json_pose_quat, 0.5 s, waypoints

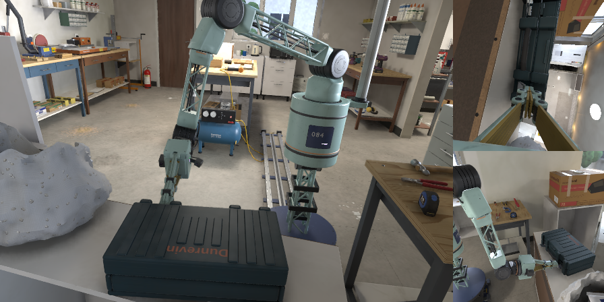R 827 -591 913, 96 5 -27, 27 1 96, 0. Camera 1536 -376 1396, -92 -6 -39, -9 99 6
{"arm": {"position": [0.827, -0.591, 0.913], "rotation": [0.417, 0.548, 0.577, 0.439], "gripper": 0.000}}

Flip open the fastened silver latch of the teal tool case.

{"arm": {"position": [0.811, -0.582, 0.915], "rotation": [0.413, 0.551, 0.579, 0.436], "gripper": 0.024}}
